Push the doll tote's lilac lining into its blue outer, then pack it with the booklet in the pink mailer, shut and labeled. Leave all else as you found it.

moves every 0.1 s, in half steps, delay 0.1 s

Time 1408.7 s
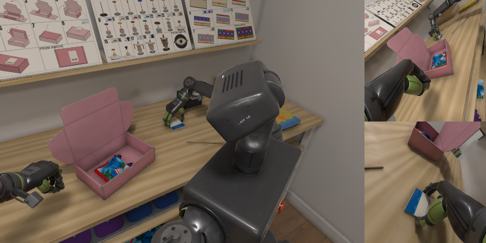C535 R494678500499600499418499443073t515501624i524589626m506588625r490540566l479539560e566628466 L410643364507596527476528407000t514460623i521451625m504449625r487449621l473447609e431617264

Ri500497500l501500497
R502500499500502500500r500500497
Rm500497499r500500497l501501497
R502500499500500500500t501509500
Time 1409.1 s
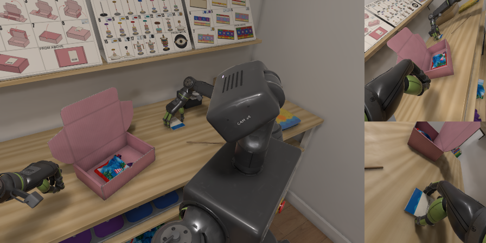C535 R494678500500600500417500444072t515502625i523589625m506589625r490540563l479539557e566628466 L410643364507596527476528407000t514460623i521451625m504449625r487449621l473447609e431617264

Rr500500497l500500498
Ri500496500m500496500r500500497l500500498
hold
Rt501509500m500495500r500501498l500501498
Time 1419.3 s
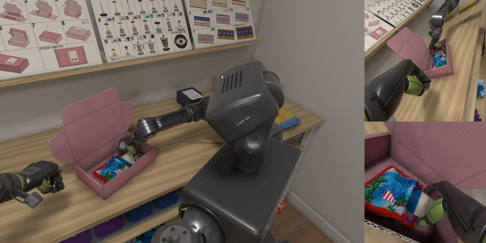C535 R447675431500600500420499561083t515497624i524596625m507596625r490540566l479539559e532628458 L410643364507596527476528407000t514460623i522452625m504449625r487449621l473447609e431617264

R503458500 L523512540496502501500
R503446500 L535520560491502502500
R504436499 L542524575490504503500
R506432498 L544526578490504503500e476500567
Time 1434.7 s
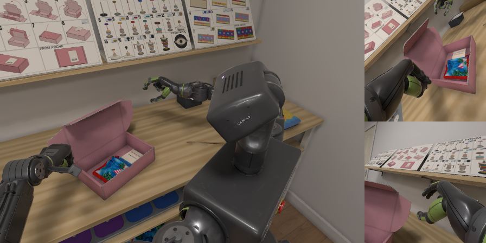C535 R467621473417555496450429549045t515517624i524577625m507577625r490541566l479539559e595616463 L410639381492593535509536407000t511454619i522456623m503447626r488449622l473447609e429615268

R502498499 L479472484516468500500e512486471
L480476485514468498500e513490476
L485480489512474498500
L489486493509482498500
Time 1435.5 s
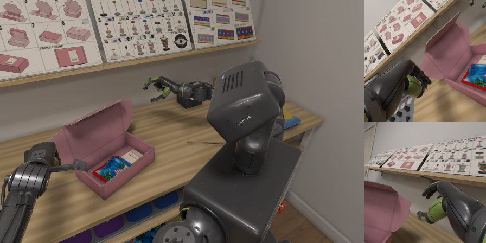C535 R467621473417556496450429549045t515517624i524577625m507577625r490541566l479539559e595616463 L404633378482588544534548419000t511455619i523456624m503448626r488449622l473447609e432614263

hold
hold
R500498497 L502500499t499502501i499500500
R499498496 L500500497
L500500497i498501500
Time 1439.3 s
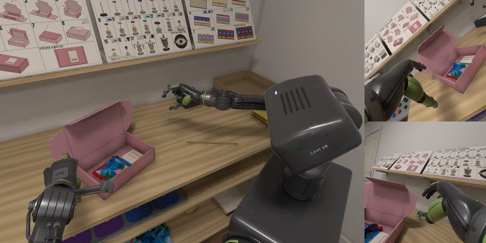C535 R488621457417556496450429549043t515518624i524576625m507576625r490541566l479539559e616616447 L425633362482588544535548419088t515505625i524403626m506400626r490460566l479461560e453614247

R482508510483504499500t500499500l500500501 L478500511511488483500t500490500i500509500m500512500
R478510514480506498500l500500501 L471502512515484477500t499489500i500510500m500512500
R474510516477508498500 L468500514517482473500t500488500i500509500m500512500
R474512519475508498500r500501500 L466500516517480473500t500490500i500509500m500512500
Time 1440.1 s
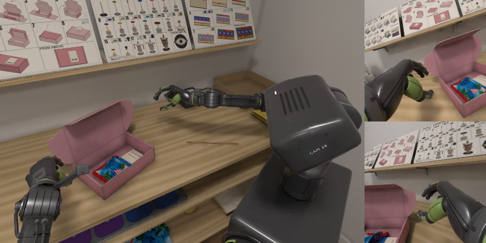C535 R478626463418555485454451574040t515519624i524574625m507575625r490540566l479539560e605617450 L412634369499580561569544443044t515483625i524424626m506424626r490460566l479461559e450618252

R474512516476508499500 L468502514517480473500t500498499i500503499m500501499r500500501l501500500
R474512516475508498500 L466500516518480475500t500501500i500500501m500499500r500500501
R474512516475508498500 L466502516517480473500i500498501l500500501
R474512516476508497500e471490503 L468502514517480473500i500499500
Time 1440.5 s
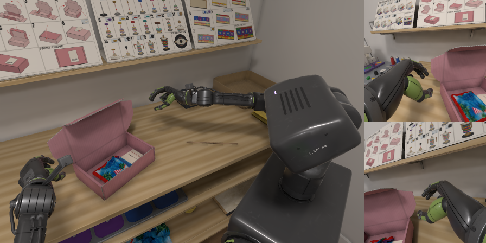C535 R471630468417552479459469586040t515519624i524574625m507575625r490540566l479539560e597617451 L404634374506570572587532462039t515480624i524426626m506426625r490460566l479461560e448622259

R476512518475508498500 L469502513518478472500
R476510518475508498500 L469500516518478475500
R474514516475508498500 L469502516518480475500
R473510518477506498500 L469500516517482473500
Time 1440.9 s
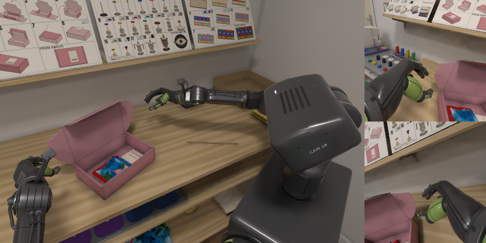C535 R466633471417550475463485592040t515519624i524574625m507575625r490540566l479539560e591615451 L398635377507560580596519478039t515481624i524426625m506426625r490460566l478461560e447624263

R470508514480506498500 L469502519515482474500e493506532
R466506513486504499500 L471500524513484478500
R461506509492500499500 L472500532510490484500
R462500508494498500500 L474500538507496489500
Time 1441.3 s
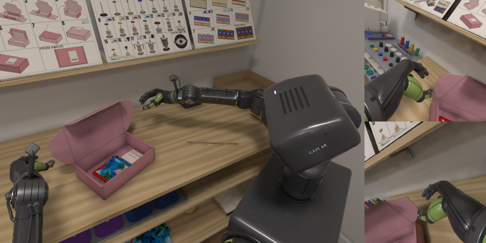C535 R458635474417547471466498594040t515519624i524574625m507575625r490540566l479539560e583615451 L391635382507549587600503491039t515481624i524426625m506426625r490460566l478461560e446626269

R470496504497498500500e463486497 L481498534
R481496503500498500500 L491496523501502502500
hold
hold
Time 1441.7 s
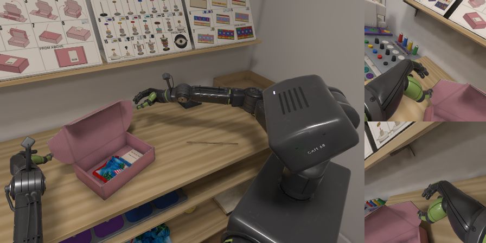C535 R452635475418547468464500593040t515519624i524574625m507575625r490540566l479539560e576613450 L387635389508547588600500491039t515481624i524426625m506426625r490460566l478461560e445627278

hold
hold
R499500496t500505500i500495500m500495500 L503498503t500495500i500505500m500505500
R495498491 L506498508
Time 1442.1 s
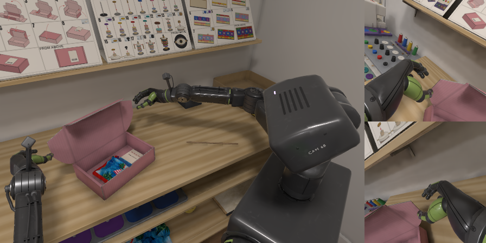C535 R452635475417547469465500594038t515520624i524573625m507574625r490540566l479539560e575613450 L387635389508547588600500491037t515480624i524427625m506427625r490460566l478461560e445627279

R490498485500498500500i500498500m500498500 L512496514500502500500t500499500i500501500m500501500
R488496479t501515497i499493499m499493498r500500498l500501498 L517496520t500492499i500504499m500504499r500500498l501500499
R485496476500498500500t500505499i500497499m500497499r500500499l500500499 L519496523500502500500t500499500i500501500m500501500r500500499l501500500
R481496474500496500500t501512497i499492498m500493498r500500497l501500498 L519496523t500495499i500504499m500504499r500500499l500500499
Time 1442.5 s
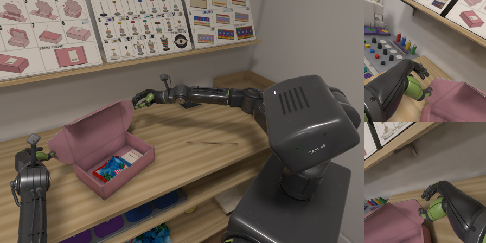C535 R450635472418547468464500593022t516530623i523567625m506567624r490541565l478539559e574613450 L389635393509547588599500490027t515474624i524432625m506431625r490460566l479461560e445627281

R482496476t499493502i500503501m500503502r500500501l501500501 L518496521500502500500t500503501i500499501m500499501r500500501l500500501
R486496478500498500500m500504501 L518496521500504500500l500500501
R490496482t499491502m500504501 L514496514l501500500
R493496488 L509496508m500499500
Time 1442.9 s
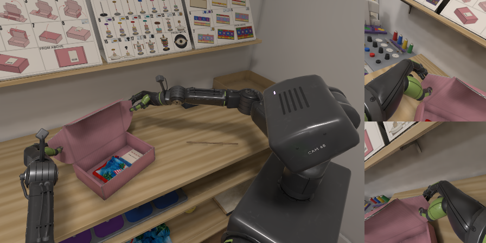C535 R446635467419547466462500592027t515527624i523568625m506569625r490540566l479539559e571614449 L393635398511547587599500488029t515476624i524431626m506431626r490460566l479461560e445628284

L505498503
hold
hold
hold
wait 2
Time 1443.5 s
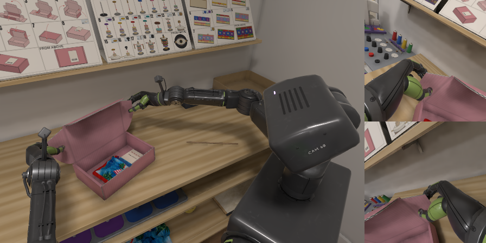C535 R445635466419547466462500592029t515525625i523569626m506569625r490540566l479539559e570614449 L394635398511547587599500488030t515476625i524431626m506430626r490460566l479461560e445628285

L503496500e498492501
hold
hold
L502496496
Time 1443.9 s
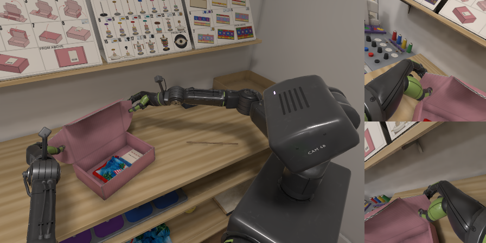C535 R445635466419547466462500592029t515525625i523569626m506569625r490540566l479539559e570614449 L394635399511547588599500488030t515476625i524431626m506430626r490460566l479461560e444627285

hold
Rt500506500i500494500m500496500 Lt500494500i500507500m500506500
hold
Rt500506500i500494500m500495500 Lt500494500i500507500m500506500
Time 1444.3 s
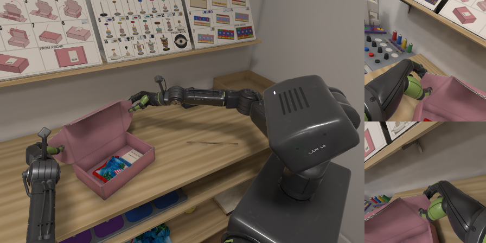C535 R445635466419547466462500592024t515527625i523566626m506567625r490540566l479539559e570614449 L394635398511547588599500488024t515473625i524435626m506434626r490460566l479461560e444627284

Rt500505500i500494500m500495500 Lt500495500i500507500m500506500
Rt500505500i500494500m500495500 Lt500496500i500507500m500506500
Rt500505500i500494500m500495500 Lt500495500i500507500m500506500
Rt500505500i500494500m500495500 Lt500495499i500507499m500506499
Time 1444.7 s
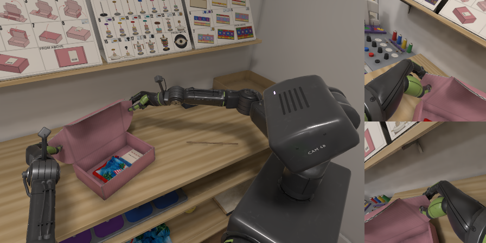C535 R445635466419547466462500592011t515534625i523559626m506561625r490540566l479539559e570614449 L394635398511547587599500488010t516467625i524443626m506441626r490460566l479461560e444627284

Rt500505500i500494500m500495500 Lt499495500m500506499
Rt500506499i500494499m500495500 Lt499499500m500506500
Rt500500499i500498499m500495500 Lt500495498i499503499m500502499r500500499
Rt501507498i499496499m500498499 Lt502486495i498506498m500505497r500500497l500500498
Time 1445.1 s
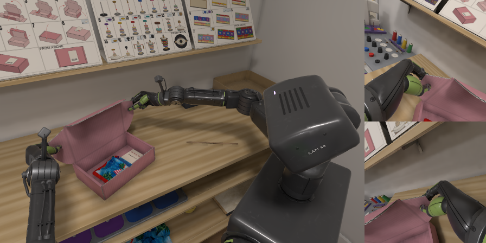C535 R445635466419547466462500592002t515537625i524553626m506556626r490540566l479539559e570614449 L394634398511547588599500488003t515465625i524448625m506446626r490460566l479461560e444627284

Rt502516495i499493498m499495497r500500498l500500498 Lt503478491i497509496m499508494l500500497
Rt503524491i498490496m499492495r500500497 Lt503478491i497509496m499509494r500500497
Rt503525490i497489495m499491495l500500497 Lt503478491i498510496m499510495r500500497l501500497
R502498499501500502500m500490495r500500497 Lt503479492i498510496m500510495r500500497
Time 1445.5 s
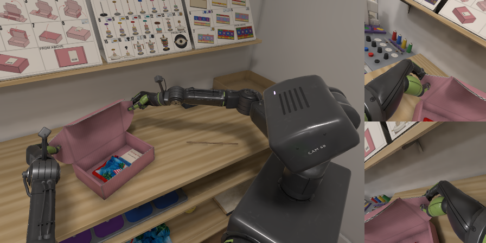C535 R445635466419547466461501592000t515539624i524551625m506555625r490540563l479539557e569614449 L394634399511547588599500487000t515462623i523450625m505446625r490460562l479461556e444627285

Ri497489496r500500497l501501498 Lr500500497l501499498
Rl501501498 Lr500500497l500500498
Rr500500497l500501498
Lr500499498l500500498
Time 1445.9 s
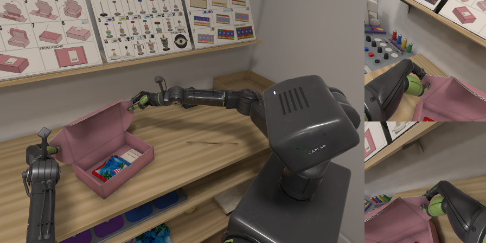C535 R445635466419547466461500592000t515539624i525551626m507554625r491540561l479540555e570614449 L394635398511547587599500487000t515462624i524450625m506447625r491460559l479461554e444627285

Ri496489495m498491495r499501497l500500498
hold
Rr500501498l500501498 Lr499499499l500499499
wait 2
Rr499501499 Lr500499499l500499499
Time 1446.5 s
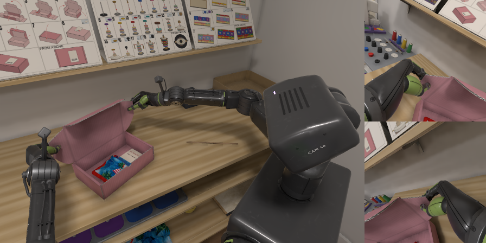C535 R445635466419547466461500592000t515539624i524551625m506554625r490542556l478542552e570614449 L394635398511547587599500487000t515462624i524450625m506446625r490458556l478459551e444627285

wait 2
R505498496500506500500 L504498499500494500500
R506498492500512500500 L512498498500488500500
R508498485500520500500e499510498 L519498497500480500500e501508502
R509498479500528500500 L521498498500472500500e503516510
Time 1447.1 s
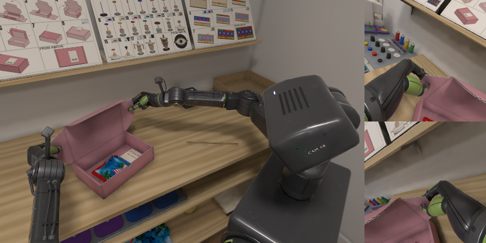C535 R446635465416547473469500595000t515539624i524551625m506555625r490542556l478542552e570616449 L395635398504547588600500496000t515461624i524450625m506446625r490458556l478459551e445628284

R508496472500532500500 L528498500500468500500
R507496468500532500500 L533496501500468500500
R507496465500528500500 L537496503501472502500
R505496462500522500500 L535496504503476500500t504481492m499512494r500499499l500499500
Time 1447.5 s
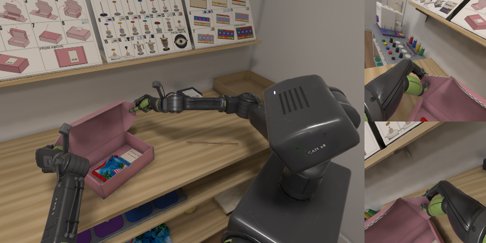C535 R448635462412547491490500600000t514540624i525551626m506555625r490542556l478542552e569618448 L399634397485548587598500517000t515461624i524450625m506446625r490458556l478459551e445631286

R501496467500516500500 L532496507502484499500
R498496476500510500500t504521491i496487494m499489494r500501500l500500499 L524496506500490500500
R497498481500504500500 L516496507
R497498487
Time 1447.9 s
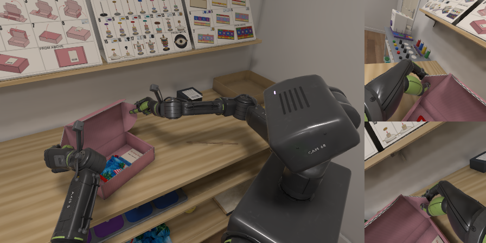C535 R449634458412547503503500600000t515541624i526552626m505554624r490543556l478542551e565619447 L403634397474547584596501530000t516461624i524449625m507447625r490457556l478458551e446634291

L508498506
hold
Ri494486494m500491496
R496498485500502500500 L512498508502498499500
R495498478500506500500 L519498510502494499500
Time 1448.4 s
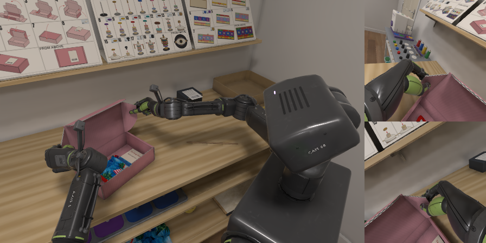C535 R449634458412547503504500600000t515541624i524552626m505554624r490543556l478542551e565619447 L403634397473547584595500530000t516461624i524449625m507447625r490457556l478458551e446634291

R493500470500510500500 L526498512500488500500
R493500464500516500500 L533498517500484500500m499508495
R489500459500520500500e452498480 L536498522500480500500
R485500460500520500500e445498475 L535500523500478500500
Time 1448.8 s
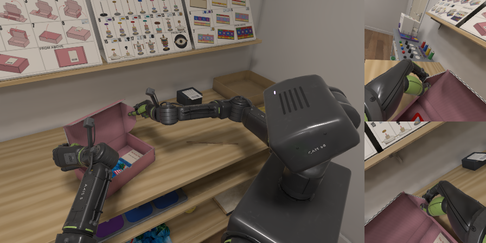C535 R449634454413547514515500599000t516540624i523553626m506552624r490543556l478542551e560620445 L407634398464547581591500541000t517461624i524448626m507449623r490457556l478458551e447635296

R483500462500520500500t502522490m500494497e441502471 L532500525500480500500t501480491i496513494m499506497
R481500461499518498500e445512468 L532498528500484500500i497512495
R482500466499512498500e456514472 L528498527500488500500
R484502472497504500500t500521491i497483493e469514479 L522500523500494500500
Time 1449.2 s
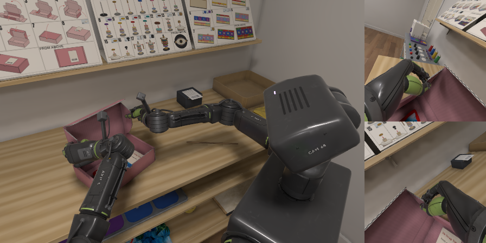C535 R447634449417547530534499594000t517541624i523556627m506554624r490543556l478542551e547621439 L411634402449547572582500558000t518461624i525445627m507447624r490457556l478458551e450635310

R488502476 L518498519
R489502478500494500500 Lt498481492i495516494m498509496
L514498514
Rt498519492
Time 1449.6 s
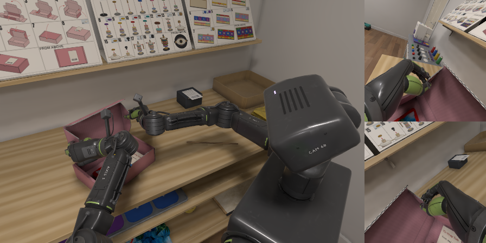C535 R446634448418546532536499593000t517541624i524557627m506555625r490543556l478542551e546622438 L411634402447547571580501560001t519461624i525444627m506446625r490457556l478458551e451635312

hold
Lt498483493m500508496
R493504482t497517493i497482493m500492496 L516500510t498484494i496516494
R497506481497490500500t497516493 L518504506499510498500t497485494m500507497
R505508478499488498500t497516494m500493497 L523506502i496515494e496502485
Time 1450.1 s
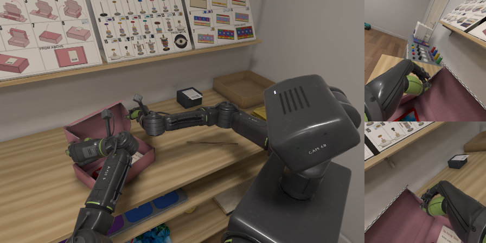C535 R447634448417546532536499593000t517541624i525557627m507555625r490543556l478542551e545622437 L412635402447547571580501560001t518461624i525443627m506446625r490457556l478458551e451635312

R509512474499488498500t496515494 L526510497502512499500t497486494m500506497
R511514473499488498500m499494497 L526514494502512499500
R512516474499488498500 L528516492499512498500t497487495
R511520475t497515494 L526518494
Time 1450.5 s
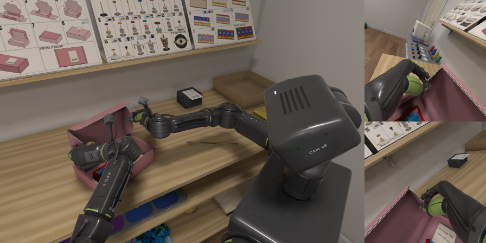C535 R450636445416546529533500594001t516540624i526557627m507555625r490543556l478542551e549624439 L415636399449546573582500557002t517461624i525443627m507446625r490457556l478458551e450636308

R511522475499490498500e513522503 L526522494497510497500
R511524475e515528503 L526524494
R509526477499490496500e510528499 L525526495497508497500
R506528479t500515494m499495498e510526499 L521528498497508497500
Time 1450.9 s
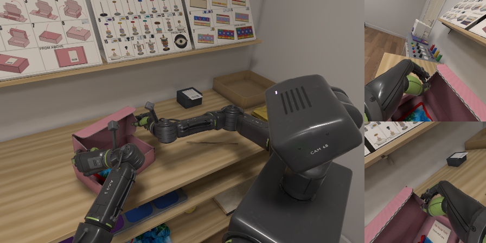C535 R455640442415545527530500595001t514540624i526557627m507555625r490543556l478542551e553629441 L419640396451546575584500554002t516461624i525443627m507446625r490457556l478458551e450639303

R505528481e509526498 L520528499497508497500
R501524483497492497500e507524496 L517524501
R498520486e503522495 L514520504
R494516487498492494500
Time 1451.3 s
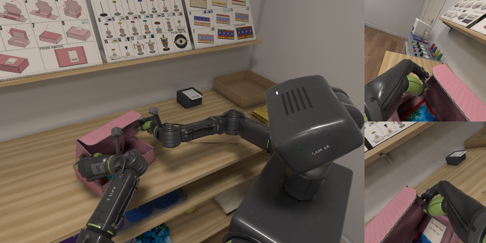C535 R457642441414545526529500596001t514540624i526557627m506554625r490543556l478542551e555633440 L421642394452545575584500554002t516461624i525443627m507446625r490457556l478458551e450641301

R491512489
Rt502515495i494480493m500496499 Lt500487495
hold
Lm499505498
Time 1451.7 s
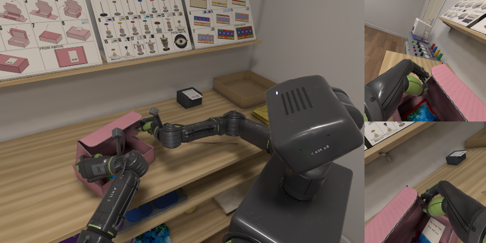C535 R457643441415546526529500596001t515539624i528558628m506554625r490543556l478542551e555635440 L422643394452546575584500554002t516462624i525443627m507447625r490457556l478458551e450641301

hold
hold
R493510485i490480492m500498499 L508512506
R497516484499492498500 L511518504499508498500
R501524483500492500500 L514526501500508500500
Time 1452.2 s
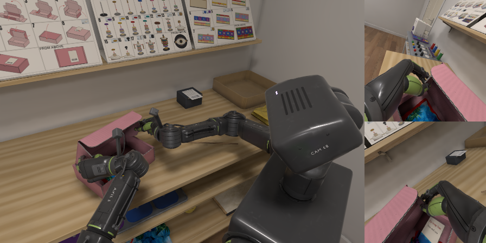C535 R457644440415545525528500596001t516540624i522557627m507554625r490543556l478542551e555635440 L422644393453545576585501553002t516462624i525443627m506447625r490457556l478458551e450642300

R504528483500492503500i498482492m500497498e516528497 L516530500502508499500
R506532485500490503500e519536495 L516534500503510500500
R504532486500490503500e520534496 L514536501504510502500i496517494m500504499
R503526487500492503500e516530494 L513530503503508500500
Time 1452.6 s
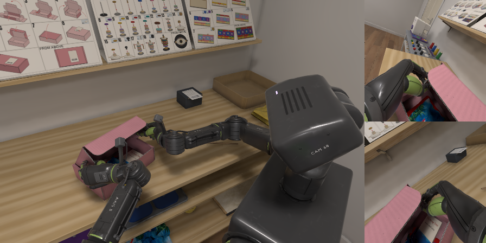C535 R459649439413543524526499597001t515540624i525558627m507555625r490543556l478542551e558640440 L424648392453542578586501551002t516462624i525443627m506447625r490457556l478458551e451645297

R500518487500494503500e510524494 L513522503502506499500
Re505512496
Lt501487496m499504497e504510499
hold
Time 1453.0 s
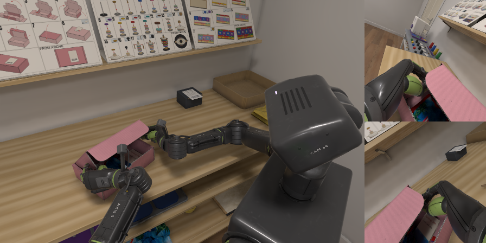C535 R460651438411540524526499597001t515540624i525557627m507555625r490543556l478542551e561645439 L424651391453539579586500551002t516462624i526443627m506447626r490457556l478458551e452648295

hold
hold
R495502491t501511496i496485495m499497499
R496502493t500504499i499495499m500499500e506512498
R499502496t500499500i500501500m500501500e509518495 Li494518493m500503499
